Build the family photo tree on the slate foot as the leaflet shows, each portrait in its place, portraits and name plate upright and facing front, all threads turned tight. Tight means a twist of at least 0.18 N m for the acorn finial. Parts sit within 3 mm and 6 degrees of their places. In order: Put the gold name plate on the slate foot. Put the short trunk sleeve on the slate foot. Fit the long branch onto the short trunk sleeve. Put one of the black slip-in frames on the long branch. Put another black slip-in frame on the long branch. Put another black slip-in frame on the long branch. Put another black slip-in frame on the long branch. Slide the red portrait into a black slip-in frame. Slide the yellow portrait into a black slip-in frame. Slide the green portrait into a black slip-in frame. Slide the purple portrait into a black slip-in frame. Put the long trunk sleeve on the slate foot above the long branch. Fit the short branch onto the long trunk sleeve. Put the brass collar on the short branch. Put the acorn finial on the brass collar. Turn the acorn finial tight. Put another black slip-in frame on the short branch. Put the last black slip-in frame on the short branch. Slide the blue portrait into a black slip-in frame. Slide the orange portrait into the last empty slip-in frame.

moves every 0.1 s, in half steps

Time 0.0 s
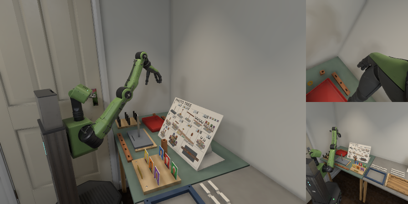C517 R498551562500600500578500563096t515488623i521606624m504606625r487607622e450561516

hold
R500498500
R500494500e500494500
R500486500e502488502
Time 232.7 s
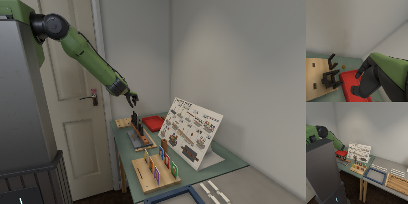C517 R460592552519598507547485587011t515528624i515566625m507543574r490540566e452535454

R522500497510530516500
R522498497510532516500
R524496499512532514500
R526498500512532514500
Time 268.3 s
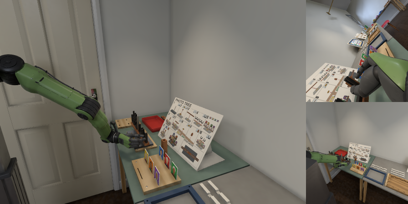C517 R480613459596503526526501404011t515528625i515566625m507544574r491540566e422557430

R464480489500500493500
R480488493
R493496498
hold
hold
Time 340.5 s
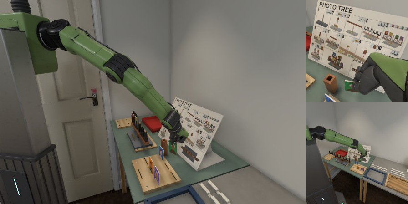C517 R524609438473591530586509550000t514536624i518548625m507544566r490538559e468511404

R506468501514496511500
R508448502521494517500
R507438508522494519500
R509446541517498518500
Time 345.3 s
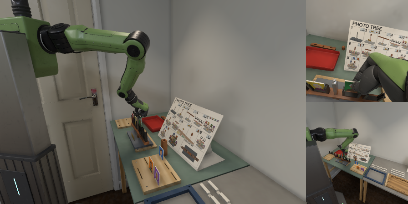C517 R478591486485594532598511514000t514536624i518548625m507544566r490538559e484490424

hold
hold
hold
hold
R500506500e500508498
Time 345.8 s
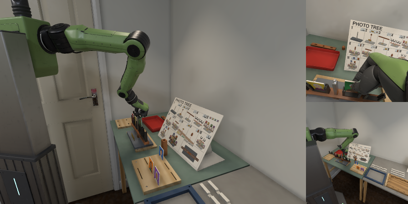C517 R478591486485594532598511514000t514536624i518548625m507544566r490538559e484490424

R500522500e500524498
R500538500e497542493
R500546500e496550489
R500542502e503540507
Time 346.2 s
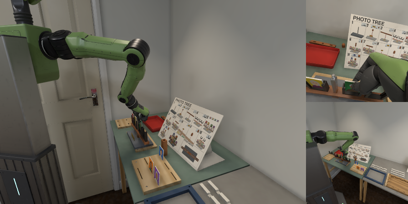C517 R479599486485594532598511514000t514536624i518548625m507544566r490538559e483497422

R498528502e504524511
R498512502e503510507
Re500502500
hold
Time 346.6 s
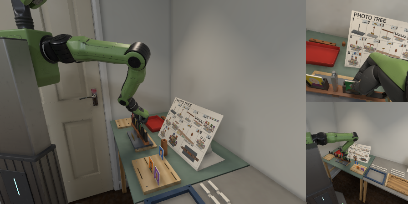C517 R478602487485594532598511514000t514536624i517548625m507544566r490538559e484500424

hold
hold
Rt501508498i501495499
Rt500502500i500499500
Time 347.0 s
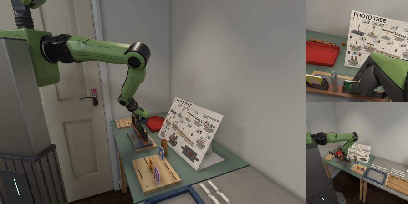C517 R478602486485594532598511514000t514536624i518549625m507544566r490538559e484500424

Rt500499500i500501500
Rt500497500i499501500
Rt500496500i499502501
Rt500495500i499505501m500500501r500500501
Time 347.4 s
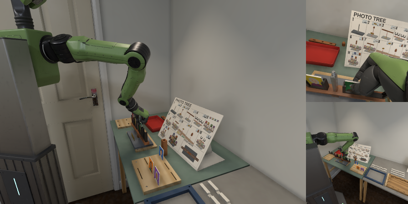C517 R478602486485594532598511514001t514533625i516553626m507544566r490538559e484501424

Rt501488500i499516500m500500504r500501504
Rt501492500i498517501m500500506r500501504
Rt501497500i499511499m500500506r500501504
Rt500502500m500499503r500501504
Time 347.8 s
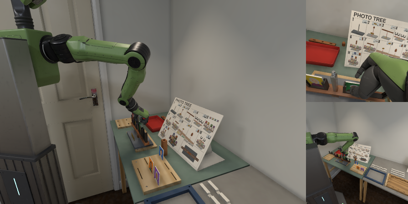C517 R478602486485594532598511514016t515525625i515567626m507544573r490539564e484500424

Ri500500499m499500502r500501503
hold
Rm500500501
hold
R500496500500502498500
R498484500497504493500
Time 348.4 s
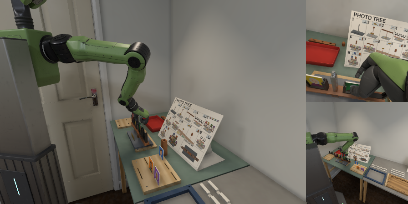C517 R479601486486594532599510514014t515526625i515567625m506543574r490540566e484501424

R496470501497506485500
R493454503496508479500
R493442503497510475500
R493436503500508473500e507484526
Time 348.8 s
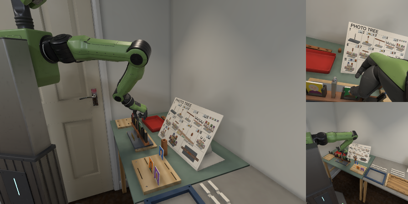C517 R478593487501595531600497508014t515526625i515567625m506543574r490540566e485498428

R496438501499508475500e503492513
R498448500500508482500
R498460498501506486500
hold
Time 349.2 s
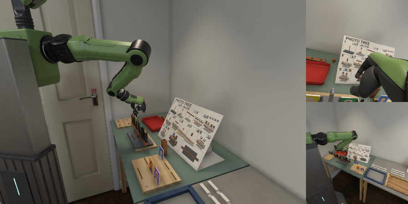C517 R478581487516594530598482503014t515526625i515567625m506543574r490540566e485497430

R500494500
hold
hold
B500500498
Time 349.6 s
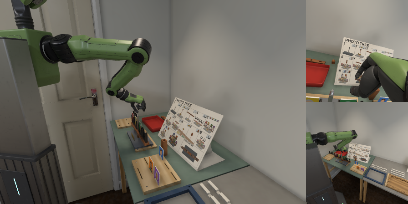C517 R478581487517594530598481503014t515526625i515567625m506543574r490540566e486496431

B499500488
B498500472
R500498498500502500500 B497500455
R501498494 B496500442
